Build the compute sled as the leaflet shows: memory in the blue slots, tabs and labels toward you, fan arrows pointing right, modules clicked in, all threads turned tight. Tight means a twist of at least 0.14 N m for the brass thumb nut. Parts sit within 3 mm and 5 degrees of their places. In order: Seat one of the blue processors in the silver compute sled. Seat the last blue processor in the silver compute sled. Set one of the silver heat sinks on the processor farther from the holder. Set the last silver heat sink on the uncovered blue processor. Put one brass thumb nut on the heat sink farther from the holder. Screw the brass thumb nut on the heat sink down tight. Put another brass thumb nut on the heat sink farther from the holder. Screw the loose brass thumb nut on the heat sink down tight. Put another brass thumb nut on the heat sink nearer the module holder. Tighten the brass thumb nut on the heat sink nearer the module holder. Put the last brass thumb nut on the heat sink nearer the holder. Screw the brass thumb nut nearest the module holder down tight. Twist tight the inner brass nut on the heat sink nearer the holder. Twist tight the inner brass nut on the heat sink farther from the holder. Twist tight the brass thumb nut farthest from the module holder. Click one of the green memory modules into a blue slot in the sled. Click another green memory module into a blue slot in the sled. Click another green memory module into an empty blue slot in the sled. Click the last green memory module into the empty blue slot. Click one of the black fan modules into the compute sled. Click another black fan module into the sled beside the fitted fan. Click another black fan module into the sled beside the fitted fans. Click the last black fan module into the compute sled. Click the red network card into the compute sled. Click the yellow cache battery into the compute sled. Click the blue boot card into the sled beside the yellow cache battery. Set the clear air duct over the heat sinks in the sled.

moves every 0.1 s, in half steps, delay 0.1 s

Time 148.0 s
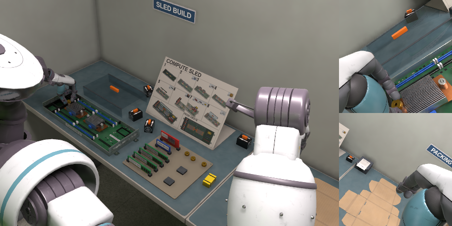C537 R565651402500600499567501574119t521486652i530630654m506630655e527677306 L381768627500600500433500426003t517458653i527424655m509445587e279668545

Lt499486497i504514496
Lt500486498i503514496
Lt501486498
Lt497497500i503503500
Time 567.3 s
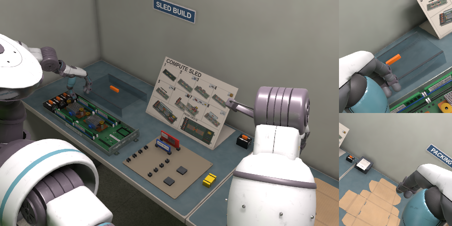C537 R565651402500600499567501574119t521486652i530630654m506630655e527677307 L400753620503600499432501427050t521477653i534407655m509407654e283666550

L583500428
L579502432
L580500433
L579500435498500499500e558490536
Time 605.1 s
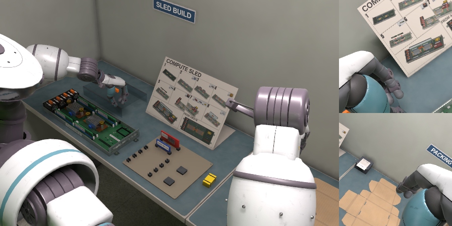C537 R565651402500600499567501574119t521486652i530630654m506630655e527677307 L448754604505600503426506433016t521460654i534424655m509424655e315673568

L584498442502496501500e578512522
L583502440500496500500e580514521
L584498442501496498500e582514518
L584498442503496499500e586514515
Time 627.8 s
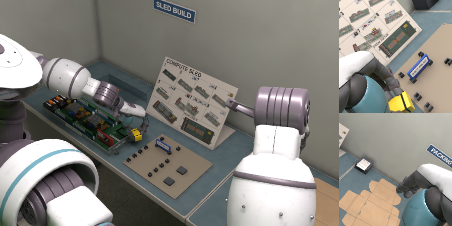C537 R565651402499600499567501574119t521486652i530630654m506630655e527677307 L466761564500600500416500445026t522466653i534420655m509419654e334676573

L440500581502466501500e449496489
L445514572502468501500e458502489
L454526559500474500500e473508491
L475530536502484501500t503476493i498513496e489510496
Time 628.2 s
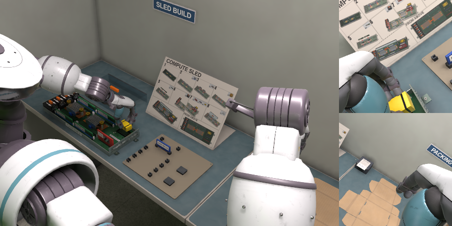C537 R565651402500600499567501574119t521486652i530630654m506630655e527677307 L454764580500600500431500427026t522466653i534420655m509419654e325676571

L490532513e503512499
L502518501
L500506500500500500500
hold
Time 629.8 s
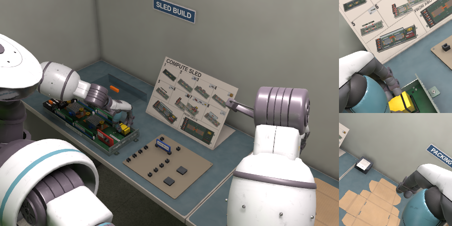C537 R565651402500600499567501574119t521486652i530630654m506630655e527677307 L453772582501600501434502425026t522466653i534420655m509419654e325680571

L500506500
L500506500
L499508502
hold
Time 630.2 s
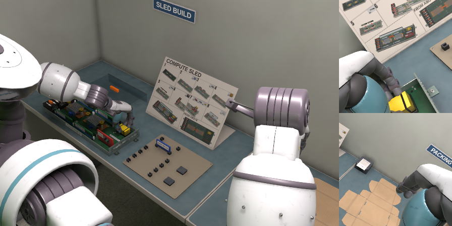C537 R565651402500600499567501574119t521486652i530630654m506630655e527677307 L453773582502600501434502425026t522466653i534420655m509420654e325681571

hold
L499510502500500500500
L499516502
L499520502
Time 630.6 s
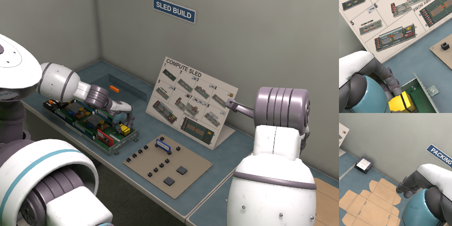C537 R565651402500600499567501574119t521486652i530630654m506630655e527677307 L453773582502600501434502425026t522466653i534420654m509420654e325681570

L499522502
L499526502
L499524502
L499528502
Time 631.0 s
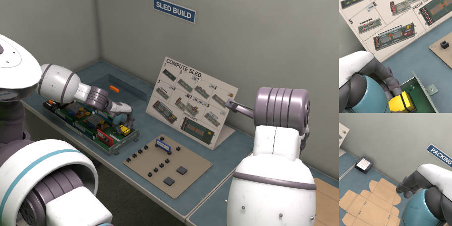C537 R565651402500600499567501574119t521486652i530630654m506630655e527677307 L453775582502600501434502425026t522466653i534420654m509420654e326682570

L499532502
hold
hold
hold
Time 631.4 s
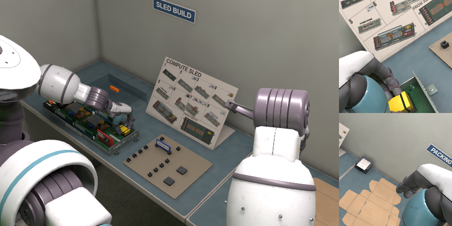C537 R565651401500600499567501574119t521486652i530630654m506630655e527677306 L453775582502600502434503425026t522467653i533420654m509420653e326682570

L497530501
L497528501
L497522501
L497514501e502496501
L497506501
L497500501
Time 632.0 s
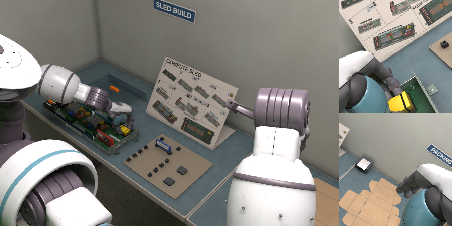C537 R565651402500600499567501574119t521486652i530630654m506630655e527677307 L453775582502600501434503425026t522467653i533420654m509420653e326681571

L498498499
hold
hold
hold
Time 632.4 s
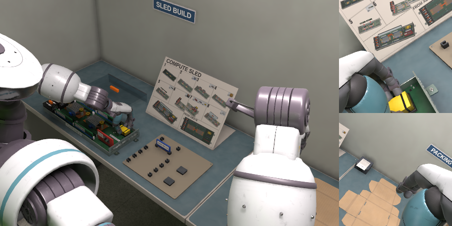C537 R565651402500600499567501574119t521486652i530630654m506630655e527677307 L453775582502600501434502425026t522467653i534420654m509420654e326681571

L499502502t501481495i499509498m500508497
L499504502t500494499i500503499m500503499
Lt500501500i500499500m500499500
hold
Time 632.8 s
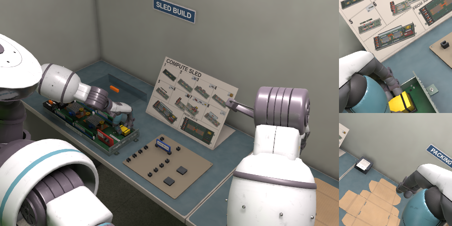C537 R565651402500600499567501574119t521486652i530630654m506630655e527677306 L453774582502600502434502425028t522468653i534419654m509420654e326681570

L498502499i500499500m500499500
L498498499t500500499i500499500m500499500
L500490500t500502500i500498500m500498500
L500482500i500498500m500498500
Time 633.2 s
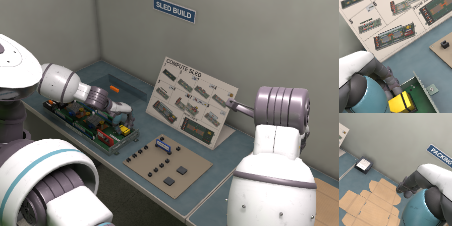C537 R565651402500600499567501574119t521486652i530630654m506630655e527677307 L453774582502600501434502425031t522469653i534417655m509417654e326681570

L500470500t500502500
L500462500t499500500i500498500m500498500
L501464498
L501476498
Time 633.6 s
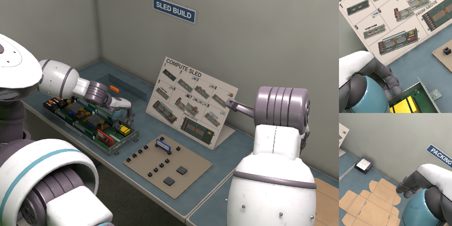C537 R565651402500600499567501574119t521486652i530630654m506630655e527677307 L453767582502600502434502425035t522471653i534415655m509415654e324679570

L500490500
hold
hold
L510500494t500498500i500502500m500501500e511494504
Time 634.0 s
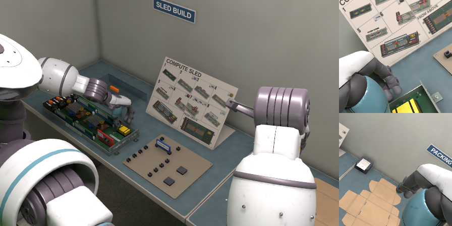C537 R565651402500600499567501574119t521486652i530630654m506630655e527677306 L453765582502600501434502425035t521470653i534414655m509415654e323678570

L522496485t500495500i500505500m500505500
L542492476t500492500i500505500m500508500
L559492465499500502500t500491500i500505500m500504500
L575488458t500497500i500505500m500505500e580504518
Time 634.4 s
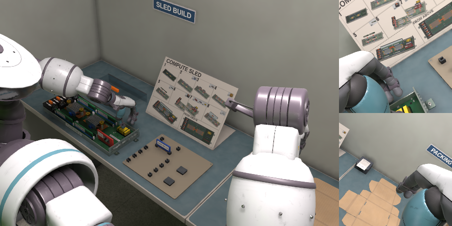C537 R565651402500600499567501574119t521486652i530630654m506630655e527677306 L460764578502600501434502425024t521464653i534419655m509420654e328678572

L583486453499502502500t500497500i500505500m500504500e589500517
L585486450499502502500i500502500m500501500e594502513
L586484448499500502500t501490497i499505498m500504498e597504508
L586488448499500502500t500499500i500501500m500501500e599506504
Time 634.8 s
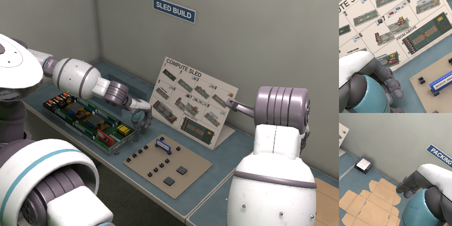C537 R565651402500600499567501574119t521486652i530630654m506630655e527677307 L480760566500600500433500425014t522459653i534425654m509424654e352679575

L585492450499500502500t500496499i499503499m500503499e598506499
L576504456499500502500t501490497i499506498m499505498e588510496
L562514464t500502500i500499500m500499500e573514494
L536526477t500497499i500501500m500501500e545518494
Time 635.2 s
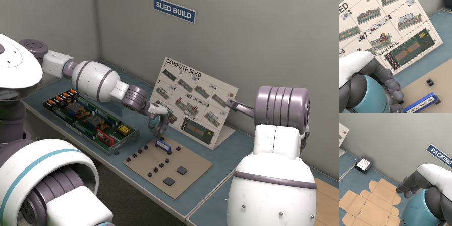C537 R565651402500600499567501574119t521486652i530630654m506630655e527677307 L495760557499600499433499425002t522451651i533430653m509428652e368680575

L518522489t499508503i501495502m501496502
L505510499
Lm500498501
hold
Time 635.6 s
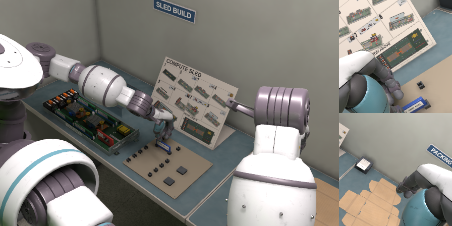C537 R565651402500600499567501574119t521486652i530630654m506630655e527677307 L498764555499600499433499425013t521458653i534425655m509425654e375683574

hold
L505510496499502502500
L507516492
L507520492497500501500
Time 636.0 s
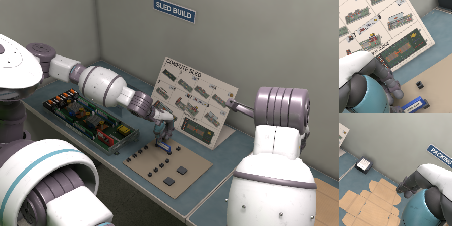C537 R565651402500600499567501574119t521486652i530630654m506630655e527677307 L499765555498600499433498426014t521459653i534425655m509425654e375683574

L506522494
L504520498
L501516498
L500510500
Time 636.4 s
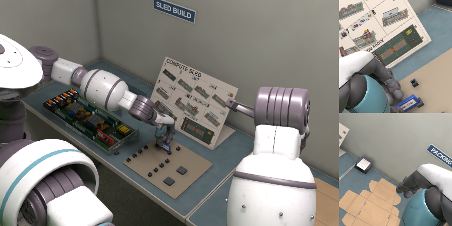C537 R565651402500600499567501574119t521486652i530630654m506630655e527677307 L500769554498600498433497426014t521459653i534425655m509425654e377686573

L500508500
hold
hold
hold
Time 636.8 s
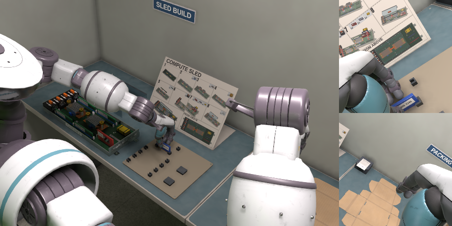C537 R565651402500600499567501574119t521486652i530630654m506630655e527677307 L500771553498600498433497426014t521459653i534425655m509425654e377687573

Lt500496500i500504500m500503500
Lt500494500i500505500m500504500
Lt500494500i500506500m500505500
Lt500495500i500506500m500505500
Lt500499500i500501500m500505500
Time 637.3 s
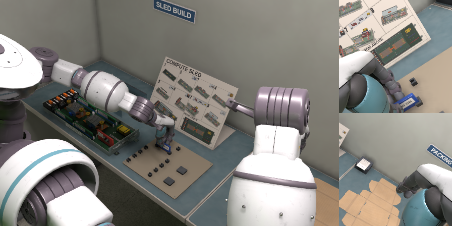C537 R565651402500600499567501574119t521486652i530630654m506630655e527677307 L500770554498600498433497426004t521454654i534429655m509429654e377687573

Lt500498499i500502499m500500499
Lt501487495i498506497m499504497
Lt503475490i497512495m499508495
Lt504469487i497515494m499513494
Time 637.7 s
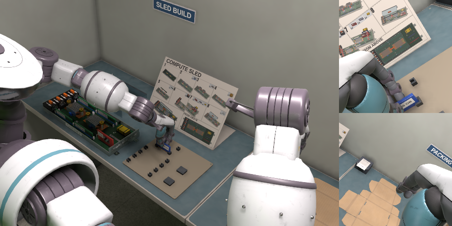C537 R565651402500600499567501574119t521486652i530630654m506630655e527677307 L500771554498600498433497426001t521452653i533431654m509431654e377687573

Lt504471488
hold
hold
L500492500
L500480500e501484503
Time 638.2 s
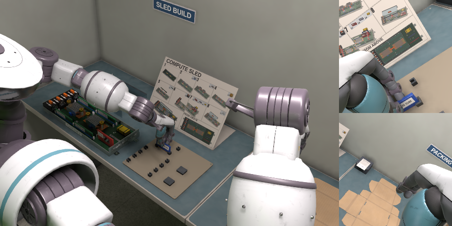C537 R565651402500600499567501574119t521486652i530630654m506630655e527677307 L500770554498600498433497426000t522451653i534431655m509431654e377687573

L500464500e498476503
L500458500e497474505
L500462500
L498476499
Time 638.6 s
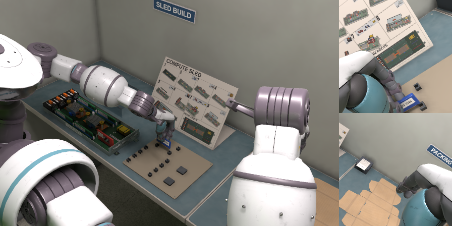C537 R565651402500600499567501574119t521486652i530630654m506630655e527677307 L500763554498600498433498426000t522451653i534431654m509431654e376683574

L502486501
hold
hold
hold
L492494502
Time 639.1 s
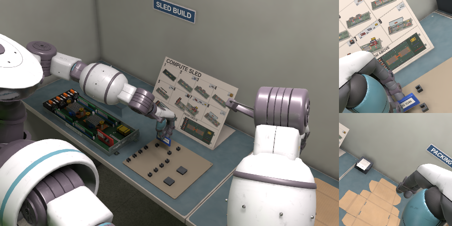C537 R565651402500600499567501574119t521486652i530630654m506630655e527677307 L500761554498600498433497426000t522451653i534431654m509431654e376681574

L478488506
L458488513
L438492520
L420494526e418486506
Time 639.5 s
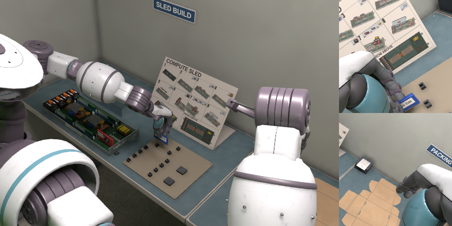C537 R565651402499600499567501574119t521486652i530630654m506630655e527677307 L494759555498600498433497426000t522451653i534431654m509431654e367680575

L411494530e407482504
L409494530e402484498
L407498529499500502500e400490493
L409494530e399486490
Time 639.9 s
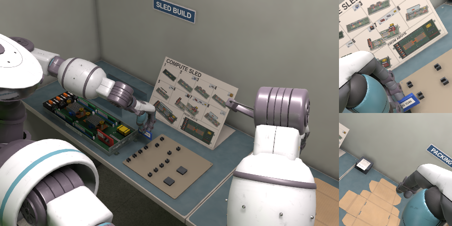C537 R565651402499600499567501574119t521486652i530630654m506630655e527677307 L477758561498600498433498426000t522451653i534431654m509431654e351678576

L407500529e400488486
L407500529e401490480
L411502530e404490474
L422520522e423498477
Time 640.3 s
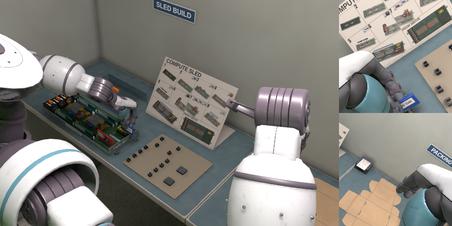C537 R565651402500600499567501574119t521486652i530630654m506630655e527677307 L454757568498600498433498426000t522451653i534431654m509431654e324675571

L442532517e446502482
L468534511
L490526506
L500516500
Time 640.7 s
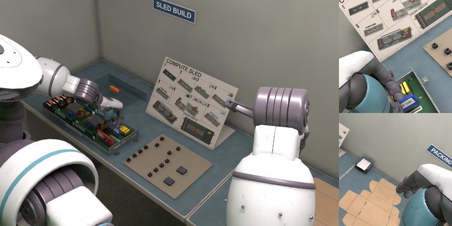C537 R565651402500600499567501574119t521486652i530630654m506630655e527677307 L444762571498600498433497426000t522451653i534431654m509431654e316675568

hold
hold
hold
hold
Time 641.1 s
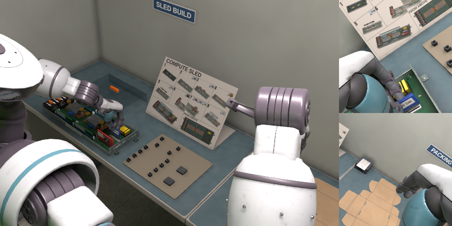C537 R565651402500600499567501574119t521486652i530630654m506630655e527677307 L444764571498600498433497426000t522451653i534431654m509431654e317676568

L498506499504498498500
L498510496508498493500
L496512495512496491500
L498510496509496492500
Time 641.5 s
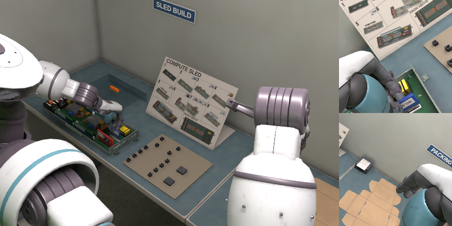C537 R565651402500600499567501574119t521486652i530630654m506630655e527677307 L444766571500600501434501425000t522451653i534431654m509431654e316677568

L499512497
L500510500
L500510500
L500510500
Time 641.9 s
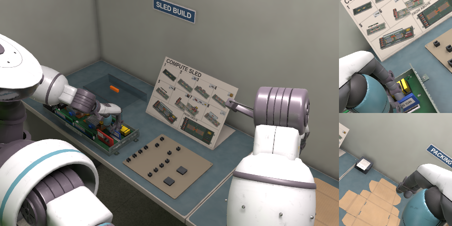C537 R565651402500600499567501574119t521486652i530630654m506630655e527677307 L443768571504600505435506424000t522451653i534431654m509431654e315679567

L500508500
L500506500
L500506500
L500506500
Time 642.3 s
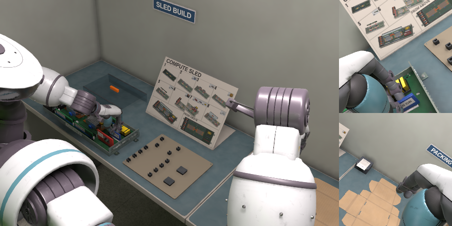C537 R565651402500600499567501574119t521486652i530630654m506630655e527677307 L443770571504600505435506424000t522451653i534431654m509431654e315680567

L500506500
L500508500
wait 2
L500512500
L500516500
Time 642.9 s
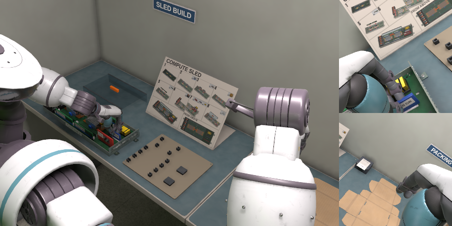C537 R565651402500600499567501574119t521486652i530630654m506630655e527677307 L444770571504600505435507424000t522451653i534431654m509431654e316681567

L498520499
L497522501
L497528501
L497532501
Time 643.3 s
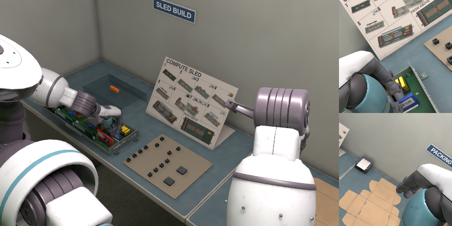C537 R565651401500600499567501574119t521486652i530630654m506630655e527677307 L444770571504600506435507424000t521451653i534431654m509431654e316681567

L497536501
L497540501
hold
hold
L499530502e508502502
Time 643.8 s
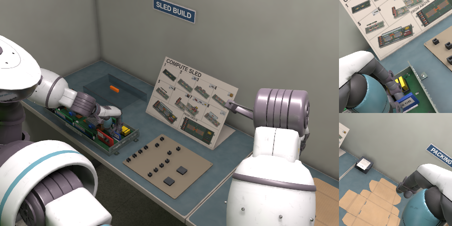C537 R565651401500600499567501574119t521486652i530630654m506630655e527677307 L444771571505600506435508424000t521451652i534431654m509431653e316681567

L499520502
L499510502
L499502502
L500502500
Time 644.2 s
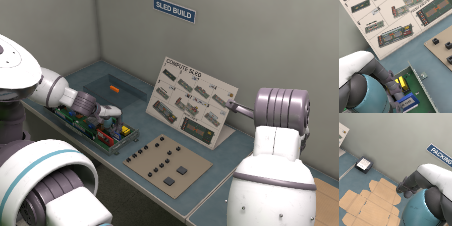C537 R565651402499600499567501574119t521486652i530630654m506630655e527677307 L444770571504600505435507424000t521451653i534431654m509431653e316680567

L500502500
hold
hold
L500500500
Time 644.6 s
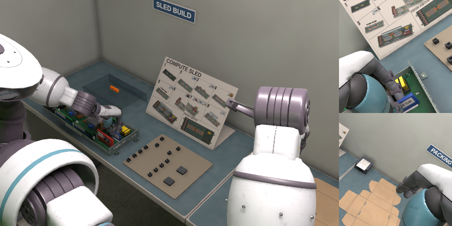C537 R565651402500600499567501574119t521486652i530630654m506630655e527677307 L444770571504600505435506424000t522451653i534431654m509431654e316680567

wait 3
Lt501485495i498508497m499507497
L499502502t499500500i500501500m500501500
Lt500501500i500499500m500499500
hold
L498502499t500500499i500499499m500499499
L498496499i500499500m500499500
L500484500t500505500i500495500m500495500
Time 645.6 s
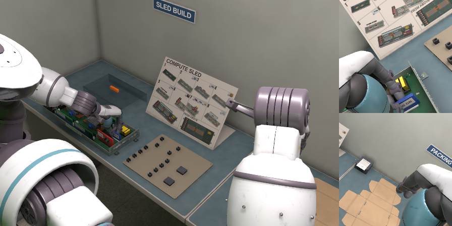C537 R565651402500600499567501574119t521486652i530630654m506630655e527677306 L444770571504600505435506424004t522454653i534429655m509429654e316680567

L501472503t500510500i499491500m500490500
L497458521i499493500m500492500
L495452545t500505500m500497500
L492460574e480470495
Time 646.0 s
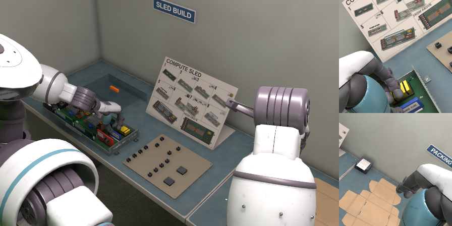C537 R565651402500600499567501574119t521486652i530630654m506630655e527677307 L443764573504600505435506424020t522462653i534422654m509420654e314678567

L490474593499502502500
L487484606
L487488606
L488490604498500499500
